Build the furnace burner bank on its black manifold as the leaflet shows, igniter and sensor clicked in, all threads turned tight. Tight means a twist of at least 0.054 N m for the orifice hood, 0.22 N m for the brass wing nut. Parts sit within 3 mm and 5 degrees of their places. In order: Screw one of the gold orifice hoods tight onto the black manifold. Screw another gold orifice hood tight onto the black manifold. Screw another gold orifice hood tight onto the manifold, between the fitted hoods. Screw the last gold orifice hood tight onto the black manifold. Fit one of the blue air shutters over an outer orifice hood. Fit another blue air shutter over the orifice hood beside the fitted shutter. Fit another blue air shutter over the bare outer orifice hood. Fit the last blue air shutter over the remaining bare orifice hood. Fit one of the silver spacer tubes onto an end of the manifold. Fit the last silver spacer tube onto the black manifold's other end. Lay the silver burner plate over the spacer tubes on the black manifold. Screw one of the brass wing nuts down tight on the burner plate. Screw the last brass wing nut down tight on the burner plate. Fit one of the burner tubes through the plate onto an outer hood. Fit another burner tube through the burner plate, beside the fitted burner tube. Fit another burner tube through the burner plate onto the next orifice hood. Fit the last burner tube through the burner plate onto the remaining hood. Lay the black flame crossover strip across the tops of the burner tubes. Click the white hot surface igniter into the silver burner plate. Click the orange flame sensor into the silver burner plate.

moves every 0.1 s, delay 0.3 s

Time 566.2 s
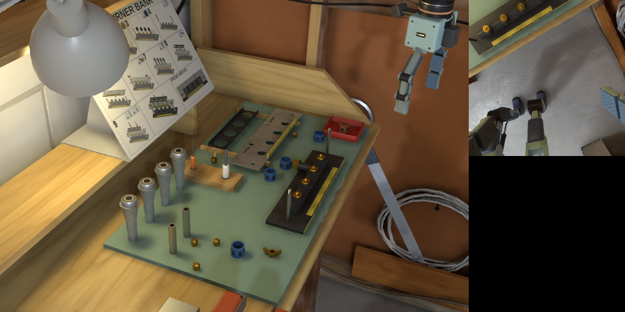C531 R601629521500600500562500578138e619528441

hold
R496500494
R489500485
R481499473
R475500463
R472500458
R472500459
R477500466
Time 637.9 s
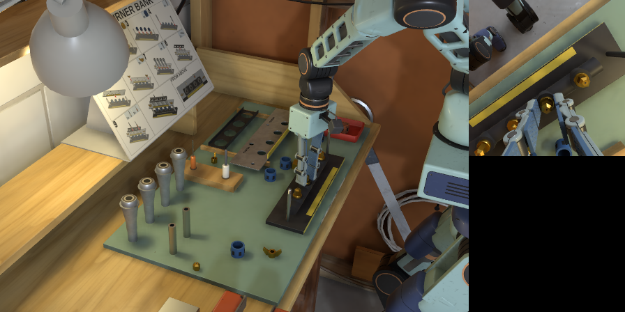C531 R549686537499600500438500422023e579560475

R500500500500440500500
R500500500500441500500
R500500500500441500500e505486520
R500500500500440500500
R500500500500441500500
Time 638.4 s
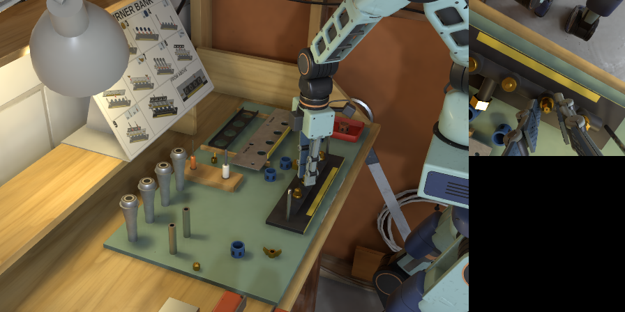C531 R550686537500600500544500410023e580551485

R500500500500441500500
R500500500500441500500e503490521
R500500500500441500500
R500500500500441500500
R500500500500441500500
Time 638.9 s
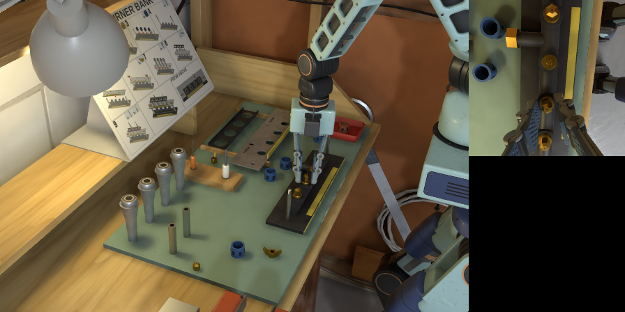C531 R550686537500600500600500501023e582544498

R500500500500441500500
R500500500500442500500e503495518
R500500500500442499500
R500500500500441500500
R500499500500441500500
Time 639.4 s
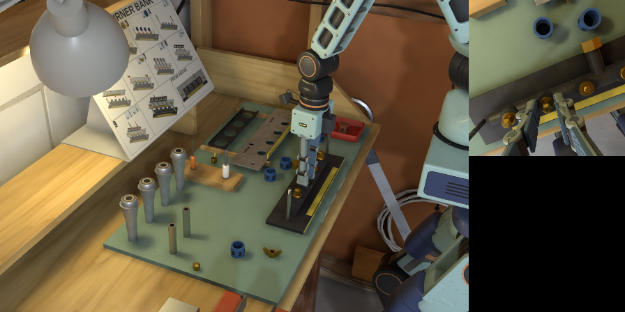C531 R550686537499600500542500591023e584539510

R500499500500441500500
R500500500500441500500
R500500500500441500500e502499515
R500500500500441500500
R500500500500441500500
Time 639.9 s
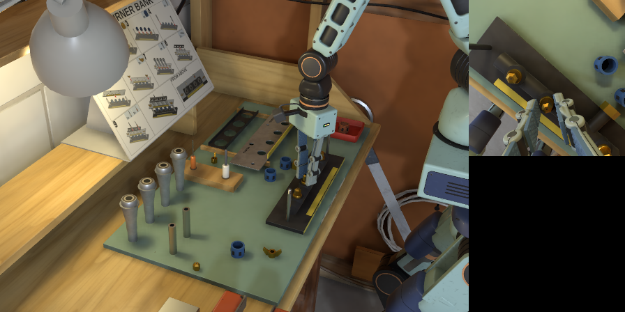C531 R550686537500600500437500577023e585537520

R500500501500441500500
R500500500500445500500
R500500499500465500500
R500500500500488500477
hold
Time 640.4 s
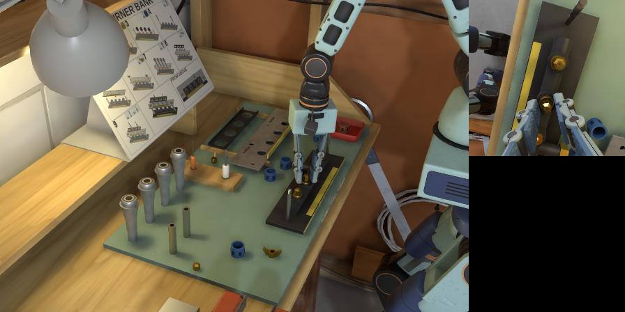C531 R550686537500600500403500478023e587536529

hold
hold
R500500500500500500500
hold
R500500500500504500500
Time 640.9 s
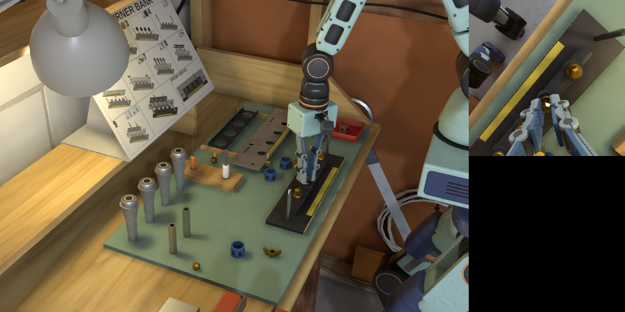C531 R550686537500600500414500449013e587536532

R500500500500525500500
R500500500500547500500e497501484
R500500500500558500500
R500500500500559500500
R500500500500559500500
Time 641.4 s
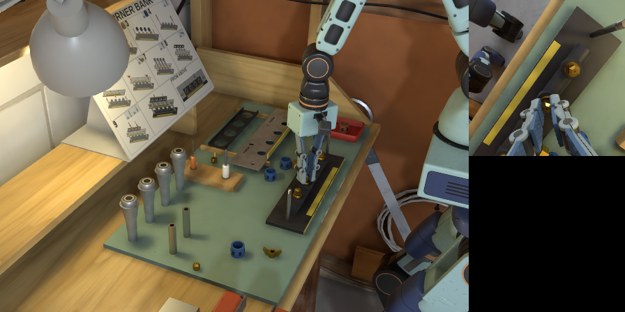C531 R550686537500600500407500463012e587536531

R500500500500560500500
R500500500500559500500e496503480
R500500500500559500500
R499500500500559500500
R499500500500559500500
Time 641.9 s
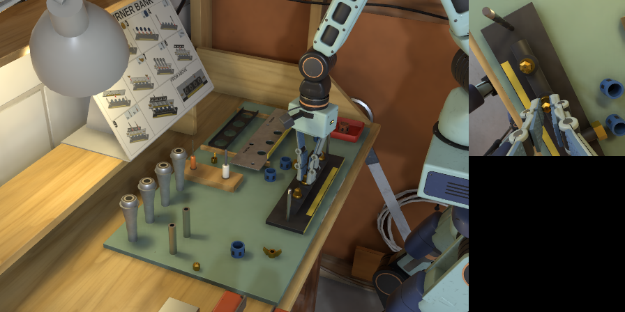C531 R550686537500600500425500566012e586537522

R499500500500560500500
R499500500500559500500e496506477
R499500500500559500500
R500500500500559500500
R500500501500559500500
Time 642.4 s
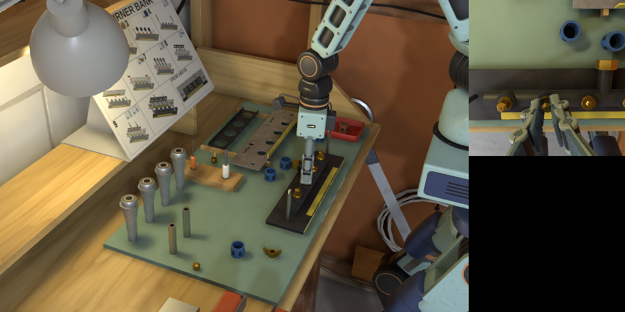C531 R550686537500600500527500596012e584539511

R500500501500559500500e496510474
R500500501501559500500
R500500501501559499500
R500500501500559500500
R500499501501559500500
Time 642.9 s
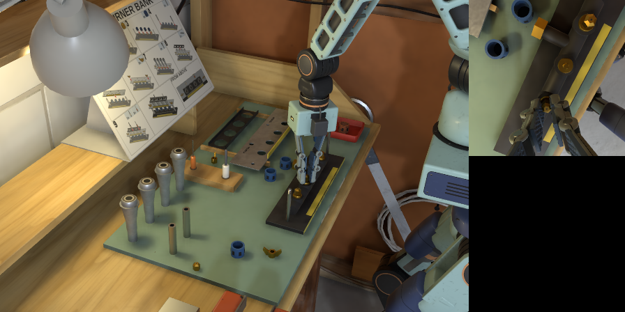C531 R550686537499600500599501517012e582543499

R500499501501560499500e496516474
R500499500500560500500
R501499500500559500500e497517477
R501499500501559500500
R501499500501560499500
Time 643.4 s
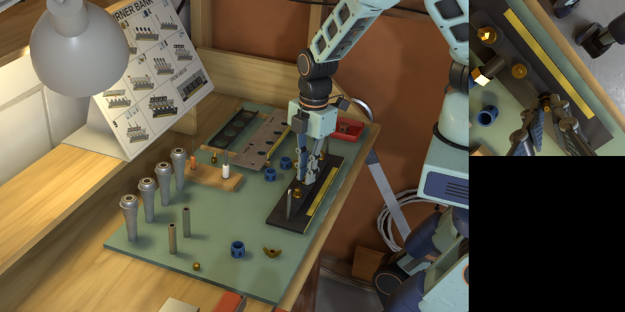C531 R549686537500600500559500419012e580550486

R500499500500560499500
R500499500500559500500e497517483
R500499500500555500500
R500499500500534500500
R500499500500513500500
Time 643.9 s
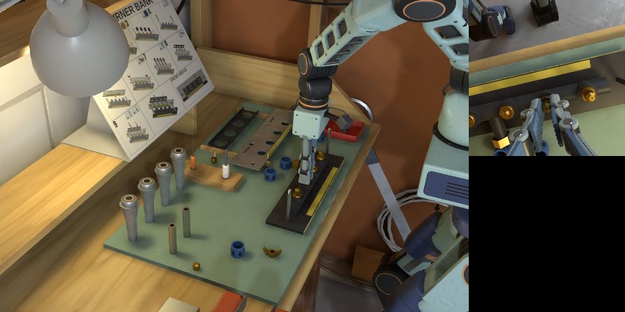C531 R549686537500600500452500412012e579559476

hold
hold
R500499500500499500511
hold
R500499500500500500500
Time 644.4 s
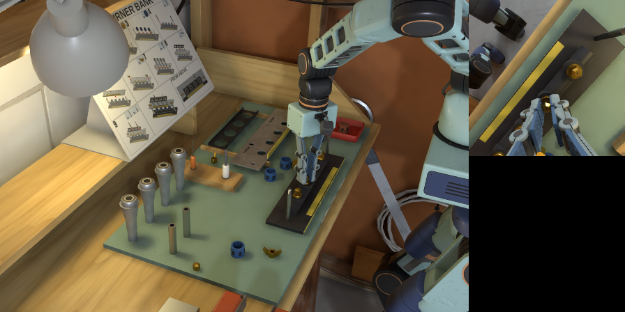C531 R549686537500600500414500449012e578563472

hold
R501500499500496500500
R501500500500475500500e501496504
R500500500500453500500
R500500500500443500500
